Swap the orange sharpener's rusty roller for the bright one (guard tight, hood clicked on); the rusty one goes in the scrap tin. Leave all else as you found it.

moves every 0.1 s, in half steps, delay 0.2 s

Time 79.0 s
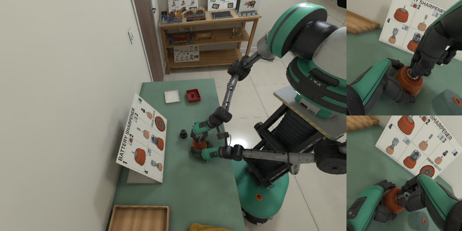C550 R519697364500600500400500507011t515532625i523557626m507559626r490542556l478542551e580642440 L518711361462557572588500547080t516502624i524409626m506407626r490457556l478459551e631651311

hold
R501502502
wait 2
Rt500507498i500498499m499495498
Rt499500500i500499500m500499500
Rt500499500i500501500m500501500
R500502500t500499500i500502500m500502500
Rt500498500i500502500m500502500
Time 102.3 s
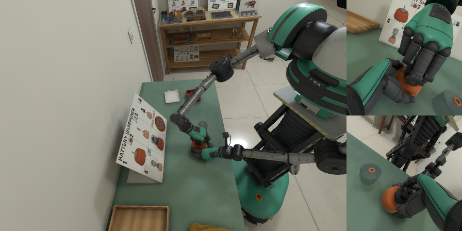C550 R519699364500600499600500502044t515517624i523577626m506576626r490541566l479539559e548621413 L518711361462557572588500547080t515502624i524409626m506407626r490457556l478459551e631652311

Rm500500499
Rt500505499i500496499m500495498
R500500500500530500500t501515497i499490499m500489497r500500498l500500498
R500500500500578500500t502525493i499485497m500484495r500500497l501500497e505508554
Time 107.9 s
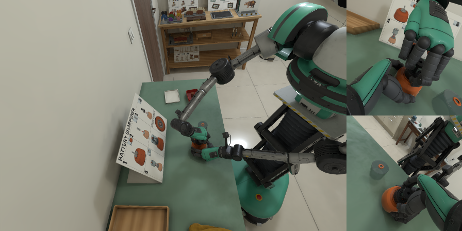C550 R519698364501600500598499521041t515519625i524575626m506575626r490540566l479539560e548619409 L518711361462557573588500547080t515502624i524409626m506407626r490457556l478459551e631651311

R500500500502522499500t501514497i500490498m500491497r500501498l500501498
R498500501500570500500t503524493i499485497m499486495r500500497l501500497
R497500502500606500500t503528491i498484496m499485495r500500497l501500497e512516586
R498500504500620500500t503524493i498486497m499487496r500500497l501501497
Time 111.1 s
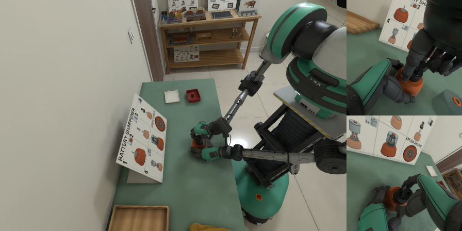C550 R519698364499600500422500562052t516513625i524580625m507580625r490541560l479539555e591652417 L518711361462557572588500547080t516502624i524409626m506407626r490457556l478459551e631651311

R497500499500400500500r500501503
R501500502500380500500r500500502l501500502
R501498502500378500500e462438624
R502500499499378498500r500499501l500500502
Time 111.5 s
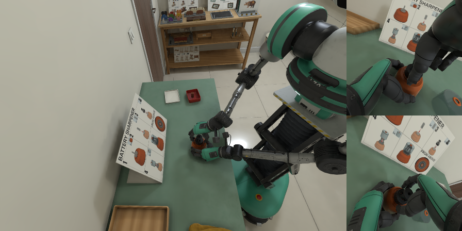C550 R519698364500600500401500517051t515514625i523580625m507580625r490542564l478539557e589649429 L518711361462557572588500547080t516502624i524409626m506407626r490457556l478459551e631652311

R499498498499382498500r500499501
R499498498497394499500l500500501
R498498501496406498500r500499501
R498498501496414498500
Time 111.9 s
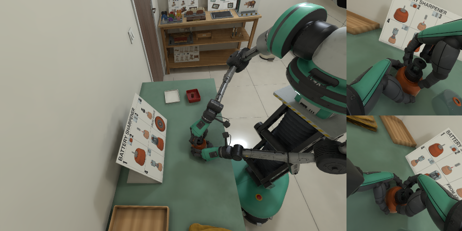C550 R519699364500600502424501435051t515514625i523580625m507580625r490541565l478539559e579635451 L518711361462557572588500547080t516502624i524409626m506407626r490457556l478459551e631651311

R497496502497418499500e443450497
R496496501497418499500
R496496501499414498500
R499498496499404498500
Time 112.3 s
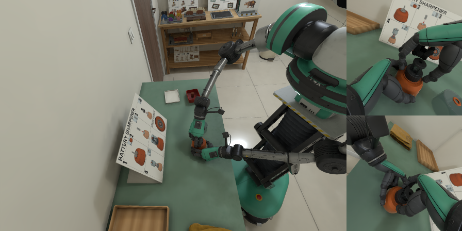C550 R519699364499600501476501403051t515514625i523580625m507580625r490540566l479539559e567623455 L518711361462557572588500547080t516502624i524409626m506407626r490457556l478459551e631652311

R499498496499394498500
R501498497499386498500
R499496498499380498500
R499496498501378497500
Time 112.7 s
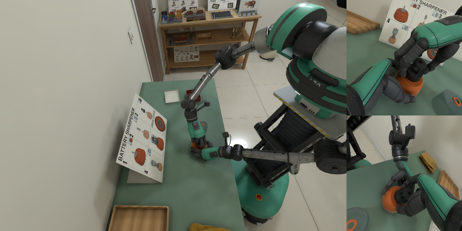C550 R519699364499600500546501411051t515514625i523580625m507580625r490540566l479539559e559623444 L518711361462557572588500547080t516502624i524409626m506407626r490457556l478459551e631652311

R499498496502378499500t500503500i500497500m500496500
R501498497503378501500t500505500i500495500m500495500
R499496498503388501500t500505500i500495500m500495500e479474408
R499496498502432499500t500505500i500495500m500495500
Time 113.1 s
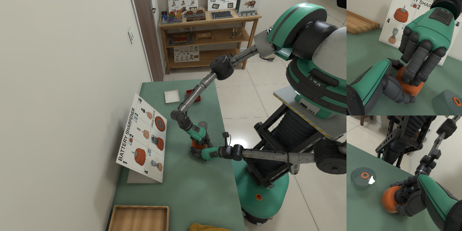C550 R519699364500600499598500480048t515515625i523578625m507578625r490540566l479539559e550622421 L518711361462557572588500547080t516502624i524409626m506407626r490457556l478459551e631652311

R498498501503476501500t500505500i501500500m500499500
R499498503503496501500t500504500
Rt501506499i500496500m500495499
R498500501502510499500t502517496i499490498m500489497r500500498l500501498 Lt502454495i499523499m499521497
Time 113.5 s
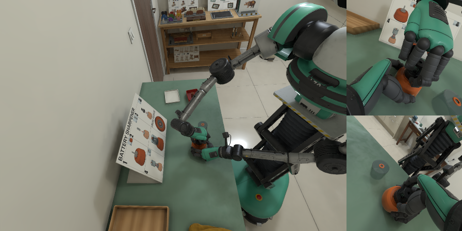C550 R519699364500600500598500522041t515520625i524576626m506576626r490540566l479539559e547619409 L518711361462557572588500547080t516502624i524409626m506407626r490457556l478459551e631651311

R498500501500548500500t503529490i498483496m499482494r500500497l501500497
R498500501500586500500t504536487i498481495m499479492r500500497l501500497
R497500502500604500500r500500497l501501498
R498500504500608500500t504536486i497480495m500478492r500500497l501500498e525516599
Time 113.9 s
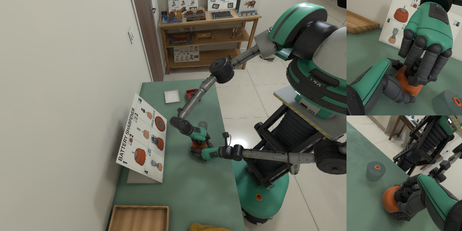C550 R518699364500600500600500499037t514523624i524574625m506575626r490540564l479539557e548620411 L518711361462557573588500547079t516502624i525409626m506407626r490457556l478459551e631651311

R498500504498608501500r500500497l500500498
R498500504498608501500r500500497l500500498
R498500504498610501500
R498500504500608500500r500501497l500501498e544490591
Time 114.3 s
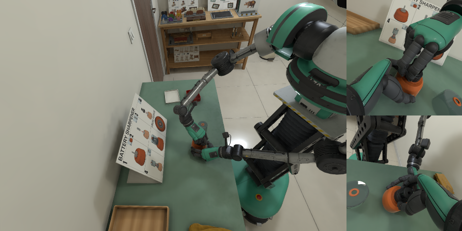C550 R518699365500600500570500429036t515523624i524574625m506575625r490540560l479540554e553623431 L518711361462557572588500547079t516502624i525409626m506407626r490457556l478459551e631651311

R498500504500602500500
R498502504498598501500
R499502503498594501500r499501499l500501499e549512544
R501500502498590501500e570548523
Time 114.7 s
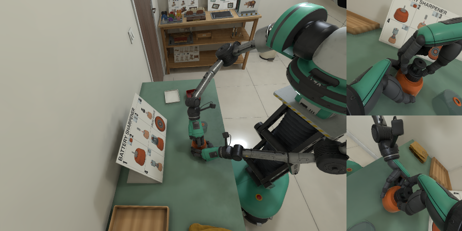C550 R519699365501600501501501400036t516523624i524574625m507574625r490541557l479541552e562622449 L518711361462557573588500547079t516502624i525409626m506407626r490457556l478459551e631651311

R499500503499574503500
R498500504501542502500r500502499e536530500
R497500502
hold
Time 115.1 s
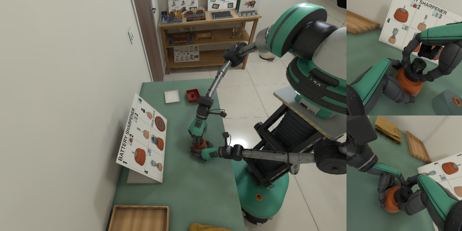C550 R519699365500600499446499416036t516523624i524574625m507574625r490541557l478542552e574628455 L518711361462557573588500547079t516502624i525409626m506407626r490457556l478459551e631652311

hold
R497500502501514502500
R498500504501530502500
R499500503500538500500
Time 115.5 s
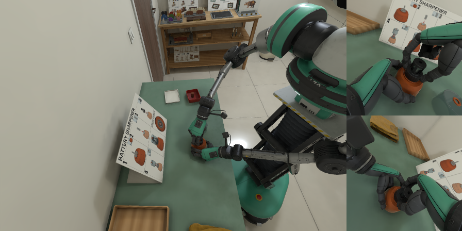C550 R519699365500600500444500417036t516523624i524574625m507574625r490543556l478542551e575630455 L518711361462557573588500547079t516502624i525409626m506407626r490457556l478459551e631652311

R498500501500538500500
R498500501501538502500
R499500503501538502500
R498500504500538500500
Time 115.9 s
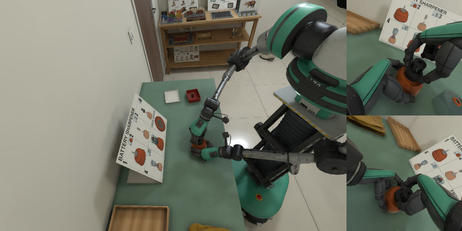C550 R519699365500600499424500435036t516523624i524574625m507574625r490543556l478542551e580635453 L518711361462557573588500547079t516502624i525409626m506407626r490457556l478459551e631652311

R498500504500538500500
R499500503503538501500
R499500503503538501500
R499500503503538501500
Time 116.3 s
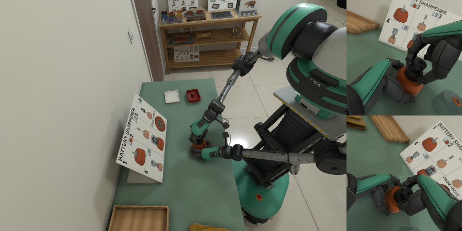C550 R519698365500600499409499458036t513523624i525573625m507574625r490543556l478542551e586641448 L518711361462557573589500546079t516502624i525409626m506407626r490457556l478459551e631652311

R499500503503538501500
R499500503500540500500
R499500503500540500500t509536486
R501500504502540499500t512536486
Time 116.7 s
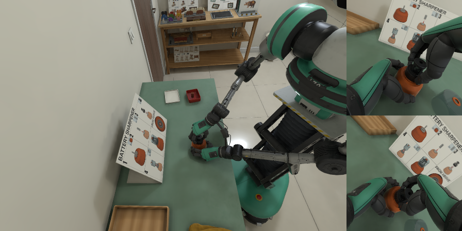C550 R519698364500600499401499484036t510523624i525572625m507574625r490543556l478542551e590646441 L518711362462557573589500546079t515502624i525409626m506407626r490457556l478459551e631652311

R501500504503538501500
R501500504503530501500t518537486i496484495
R501500504502522499500
R501498502500496500500t523537486m497478492 L500498500500500500500
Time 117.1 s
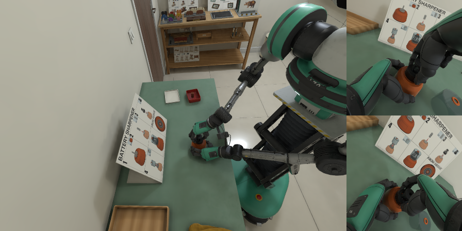C550 R519698364499600499400499510034t503523623i526570625m508574625r490543556l478542551e594650433 L518711362463557573589500546079t514502624i526409626m507407626r490457556l478459551e631652310

Lt505455495i496523499
Rt524538485
R500498500
Rt523538484i495483495 L502500499t507455495
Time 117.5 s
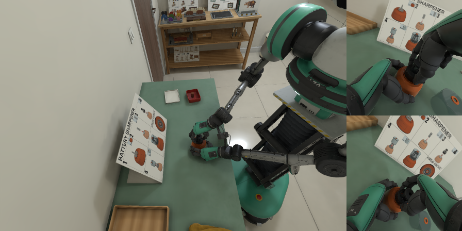C550 R519698364498600499400498508034t505523623i526570625m506574625r490543556l478542551e594650433 L518711362464557574590500544079t513502624i525409626m506406626r490457556l478459551e629651309

R500498500t516528492i496488497m500485495
Rt505508499i499496499m500495499
Rt500499500i500501500m500501500
Rt500499500
Rt501499500i499502500m500502500
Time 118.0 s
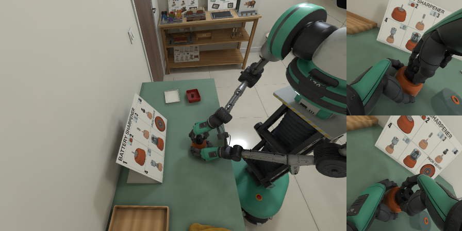C550 R519698364499600499400499508035t505523623i527571625m506574625r490543556l478542551e594650433 L518711362464557574590500544079t515502624i524409626m506406626r490457556l478459551e629651309

Rt501499500i500502500m500503500
Rt503493500i499506500m500506500r500499502l500499501
Rt507490500i499508500m500507500r500498504
Rt507494501i498505501m500503500r500499503l501498505
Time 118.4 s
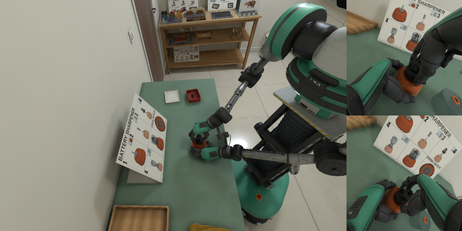C550 R519698364499600499400499509040t505520623i527574625m506576626r490543556l478542551e594650432 L518711362463557573589500545079t515502624i524409626m505407626r490457556l478459551e630651310

Rt505499501m500499500r500499506l500500504
R500494500t503502501i498499500l500499503
R500476500r500499505l500500502
R500454500r500500502
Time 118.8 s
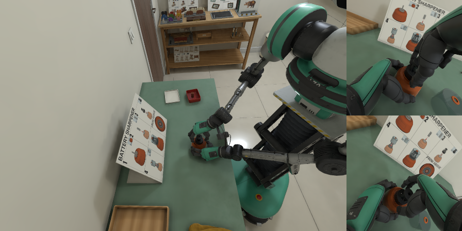C550 R519698364499600499400499509054t513512624i525581626m506581626r490541561l478540555e594650432 L518711362463557573589500545079t515502624i524409626m505407626r490457556l478459551e630652310

R502430499t501500500r500500502l501500502
R503418505497502499500t501497500i500504500m500503500
R511424527487512502500t501491500i500509500m500509500
R522442550473524506500t500488500i500512500m500512500l500500501e543492550
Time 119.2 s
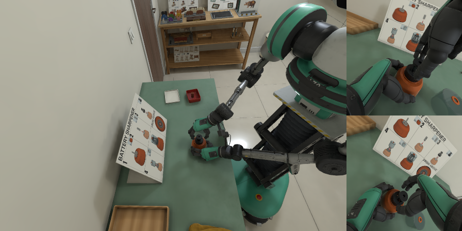C550 R519689364498600499400499510051t514514625i524580625m506580626r490540565l478540558e593650433 L518711362463557573589500545079t516502624i524409626m505407626r490457556l478459551e630652310

R532466573460534508500
R537488588452540511500
R541512593449544517500
R541532590450546522500 Lt503454495
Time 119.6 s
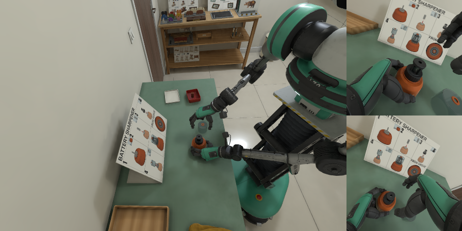C550 R523676373493598481403498525073t515503625i524591625m506591626r490540566l478539559e602648442 L518711362463557573589500545079t516502624i524409626m505407626r490457556l478459551e630652310

R541550586453544524500
R538560578461540524500
R530554559470530520500
R521538539480520513500e562482463
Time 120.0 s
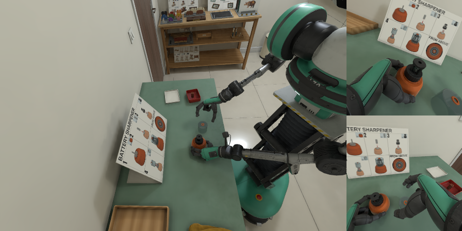C550 R530681391469583453416500555076t515501625i524592625m506592626r490540566l478539559e634639451 L518711362463557573589500545079t515502624i523409626m505407626r490457556l478459551e630652310

R511520519490512507500e527492482
hold
hold
hold
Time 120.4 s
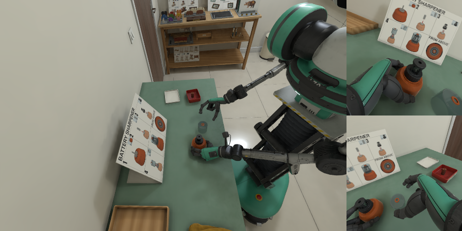C550 R534688400453571447426502567076t515501625i524592625m506592626r490540566l478539559e649634444 L518711362463557573589500545079t515502624i523409626m505407626r490457556l478459551e630651310

R498518497e491506504
R494540494e481512503
R489554491e473520496
R483556485e467524493
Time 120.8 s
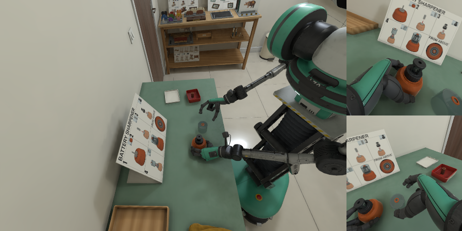C550 R534690400453571447427502568076t515501625i524592625m506592626r490540566l478539559e649635444 L518711362463557573589500545079t515502624i523409626m505407626r490457556l478459551e630652310

R478552478e466528484
R475542473e470528477
R482528476e475522481
R487518484e481512493
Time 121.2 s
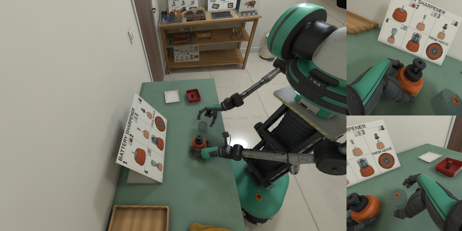C550 R531702397453570447426502568076t515501625i524592625m506592626r490540566l478539559e642640442 L518711362463557573589500545079t515502624i523409626m505407626r490457556l478459551e630652310

Re488506501
R499502498
hold
hold
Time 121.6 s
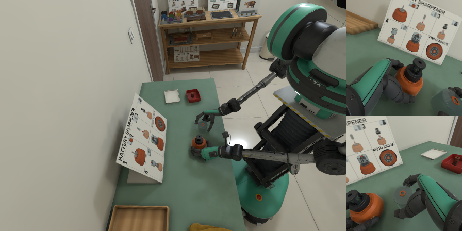C550 R528706393453571447426502568076t515501625i524592625m506592626r490540566l478539559e638643440 L518711362463557573589500545079t515502624i523409626m505407626r490457556l478459551e630651310

Rt500502500i500497500m500497500
Rt500504500i500495500m500495500
Ri500494500
Rt500504500i500495500m501495500
Rt500504500i500495500m501495500
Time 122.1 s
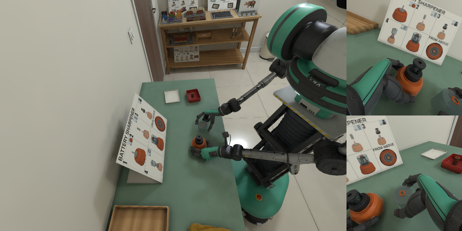C550 R528706393453571447426502568070t515504625i523588625m506588626r490540566l478539559e638643440 L518711362463557573589500545079t515502624i523409626m505407626r490457556l478459551e630652310

Rt500504500i500495500m500495500 Lt503454495m501521498
Rt500504500i500495500m500495500
Rt500504500i500495500m500495500
Rt500504500i500495500m500495500
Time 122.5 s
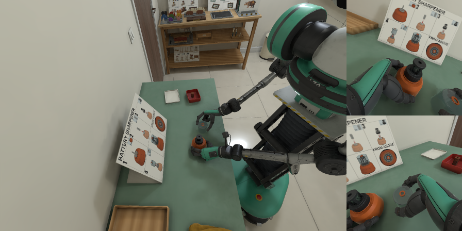C550 R528706393453571447426502568059t515508625i523582625m506583626r490540566l478539559e638643440 L518711362463557573589500545079t515502624i523409626m505407626r490457556l478459551e630652310

Rt500499500i500495500m500499500
Rt500501500i501500500m500499499
Rt501515499i500495499m500493498r500500499l501500499
Rt502529495i499489498m499487496r500500497l501500497
Rt503537491i498483497m499482495
Rr500500497l500500497
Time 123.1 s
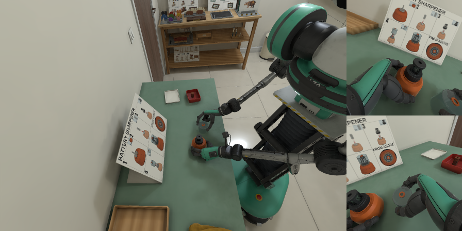C550 R528706393453571447426502568054t515510625i524578625m507579625r490540566l479539559e638643440 L518711362463557573589500546079t515502624i524409626m506407626r490457556l478459551e630652310

Rt502536491i498480496m500480495r500500497l500500498
Rr500500497l500501498
Rr500500497l501501498
hold
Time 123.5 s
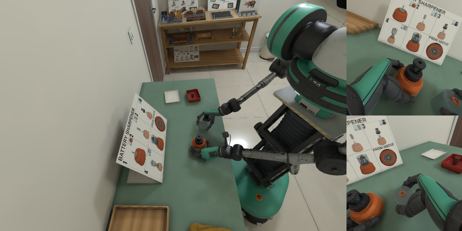C550 R528706393453571447426502568051t516513624i524577625m506579625r490540562l479540555e638643440 L518711362463557573589500546079t515502624i524409626m506407626r490457556l478459551e630652310

R500496500i498481496r500501497l500501498
R500482500
R500462500
R500442500r500501498l500501499e500484529
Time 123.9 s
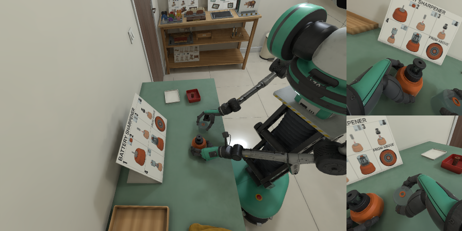C550 R528706393453571447426502568051t515512624i524577625m506579625r490541558l479541552e638643440 L518711362463557573589500546079t515502624i524409626m506407626r490457556l478459551e630652310

R500430500e499482534
R501424497e498482533
R498422494500498500500r499502499e494486528
R494422480500494500500e483492526
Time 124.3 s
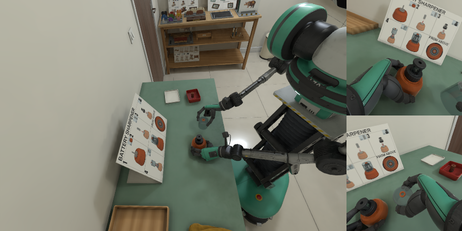C550 R528693394453571447427502568051t515512624i524577625m506579625r490542556l478542551e638640445 L518711362463557573589500546079t515502624i524409626m506407626r490457556l478459551e630651310

R489424466500490500500e467500522
R482426445500484500500e448512516
R476434427500480500500e430522503
R471462413500476500500e423528489
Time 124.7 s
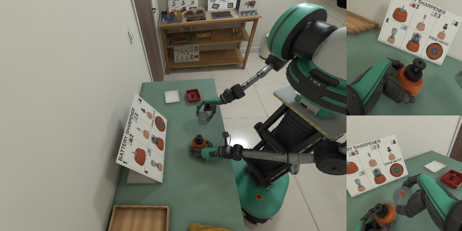C550 R526677388456571445423502564051t515512624i524577625m506579625r490543556l478542551e635639451 L518711362463557573589500546079t515502624i524409626m506407626r490457556l478459551e630651310

R469492410500474500500e425528478
R474516426500478500500e443522476
R483530449500486500500e465516480
R492536474e487508487
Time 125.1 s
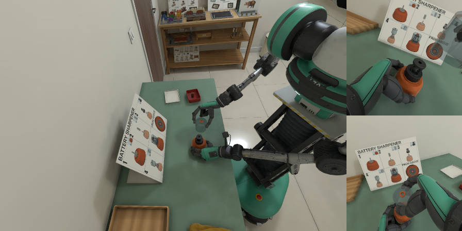C550 R520671370466571438413502550051t515512624i524577625m506579625r490543556l478542551e619644449 L518711362463557573589500546079t515502624i524409626m506407626r490457556l478459551e630651310

R497536492e501504494
R500522500498498501500e506502498
Re504500499
R500500500500500500500
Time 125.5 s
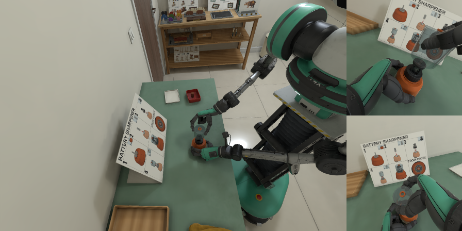C550 R519678365468571437411502546051t515512624i524577625m506579625r490543556l478542551e615646445 L518711362463557573589500546079t515502624i524409626m506407626r490457556l478459551e630651310

hold
R500502500
R501516502
R501532502
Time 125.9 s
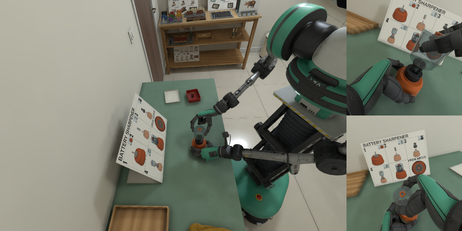C550 R519678365469571437411502546051t515512624i524577625m506579625r490543556l478542551e615647445 L518711362463557573589500546079t515502624i524409626m506407626r490457556l478459551e630651310

R502540499
R502542499
R500538500
R500532500e501504494
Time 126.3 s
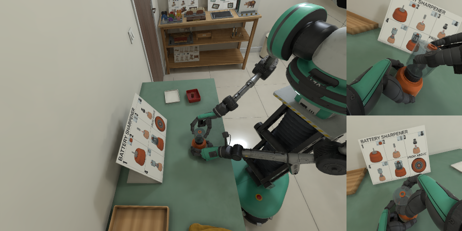C550 R519685365469571437411502546051t515512624i524577625m506579625r490543556l478542551e617647444 L518711362463557573589500546079t515502624i524409626m506407626r490457556l478459551e630651310

R500524500e499502496
R500520500e501502494
R500518500e501502494
R500518500e501502494
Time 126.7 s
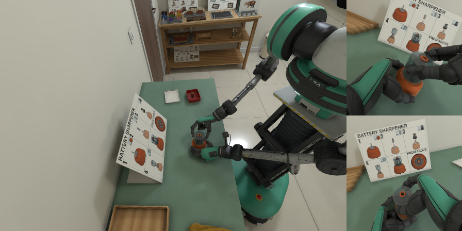C550 R519692365469571437411502546051t515512624i524577625m506579625r490543556l478542551e617648442 L518711362463557573589500546079t515502624i524409626m506407626r490457556l478459551e630652310

R501522502e503502493
R503528501e502504492
hold
R503524501
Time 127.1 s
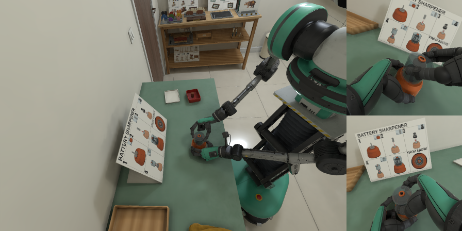C550 R518693365468570436411501545050t518512624i525577625m507578625r490543556l478542551e618648441 L518711362463557573589500546079t515502624i524408626m506406626r490457556l478459551e630651310

hold
hold
R503510501
R503498501t500529495i498486498m499486497 Lt503466498i499518499m501517498
R502498499t500510499i499495499m500495499 Lt501488501i499506500m500506500
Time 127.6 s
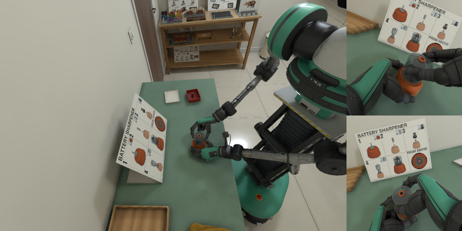C550 R519693365468570436411500545050t518512624i525576625m507578625r490543556l478542551e618648441 L518711362463557573589500545079t515501624i524408626m506406626r490457556l478459551e630651310

Rt501499500i501500500m501500500 Lt500501500i500499500m500499500
Rt501499500i500501500m500501500 Li500498500m500498500
Rt501498500i500501500m500501500 Lt500501500i500498500m500498500
Rt501498500i499502500m500501500 Lt500501500i500498500m500498500
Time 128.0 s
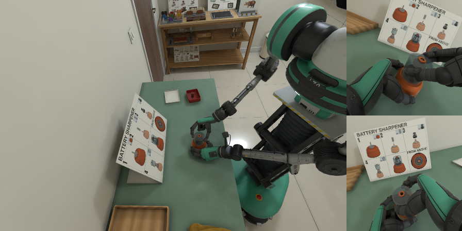C550 R519693365468571437411501546054t517510624i525578625m508580625r490543556l478542551e618648442 L518711362463557573589500546083t514504624i524407625m505405626r490457556l478459551e630652310

Rt500496500i499506500m500505500r500499501l500499501 Lt501503500i500494500m500496500r500501501l500501501
Rt498498500i499507500m499506500r500499502l500500503 Li500494500m500496500r500503503l501502503
Rt498500500i499504500r500498506l500499504 Lr500502506l501502505
Rt498501500m499500500r500499504l501498506 Lm501498499
R501496502t499498500i500503500m500502500r501497504l501497504 L502498499t500501500i500498500m501497499r500500503
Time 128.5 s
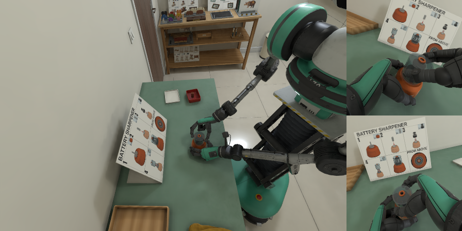C550 R519693365469571437411502546063t518507625i524584625m507585625r490542557l478542552e618648442 L518711362463557573589500546092t515507624i524401625m506401626r490459557l478460552e630652310

R504484509t499495500i500505500m500504500r500498504l500500502 L507488488t500504499i500494499m501494500r500500502l500500502
R509470521r500499503l500500502 L512476478t500504499i500495499m500495500r500500502
R516456528 L517462467r500500502l500500502
R518444531r500501501e508474545 L519450463r500500502l500500502
